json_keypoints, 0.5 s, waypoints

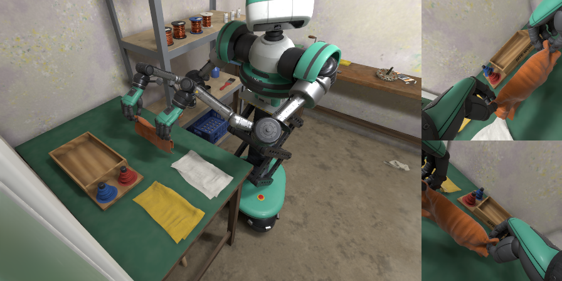R 563 -317 908, 10 3 -99, 95 28 10, 0, tips 15 43 122, 21 57 125, 4 58 124, -13 55 122, -27 56 109. L 531 -119 917, 10 0 -99, -99 6 -10, 0, tips 16 -43 123, 22 -58 126, 3 -56 125, -13 -52 122, -28 -54 109. Base. Camera 824 493 1488, -48 -55 -68, -74 67 -1
{"right": {"points": [551.6, -320.5, 1027.7, 553.9, -320.2, 907.3, 573.0, -314.6, 909.3], "thumb": [15.1, 42.8, 121.7], "index": [21.3, 57.0, 124.7], "middle": [4.0, 57.9, 124.1], "ring": [-12.5, 54.5, 121.5], "little": [-27.3, 56.2, 109.4]}, "left": {"points": [518.0, -119.3, 1036.4, 520.6, -118.4, 916.0, 540.5, -119.7, 918.1], "thumb": [16.3, -43.4, 122.8], "index": [21.6, -57.9, 125.6], "middle": [3.5, -56.5, 124.8], "ring": [-12.6, -51.9, 121.8], "little": [-27.5, -53.9, 109.5]}, "base": [0.0, 0.0, 0.000]}

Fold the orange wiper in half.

{"right": {"points": [552.5, -319.6, 1027.4, 553.8, -320.1, 907.0, 572.9, -314.6, 908.8], "thumb": [16.5, 51.0, 118.8], "index": [20.6, 49.0, 121.7], "middle": [4.1, 57.5, 123.7], "ring": [-12.6, 54.5, 121.5], "little": [-27.2, 56.9, 109.4]}, "left": {"points": [518.3, -119.2, 1036.2, 520.6, -118.3, 915.8, 540.5, -119.5, 917.8], "thumb": [17.2, -54.6, 118.5], "index": [20.7, -48.5, 122.3], "middle": [3.9, -52.4, 122.9], "ring": [-12.6, -52.8, 121.8], "little": [-27.4, -53.8, 109.5]}, "base": [0.1, 0.2, 0.000]}
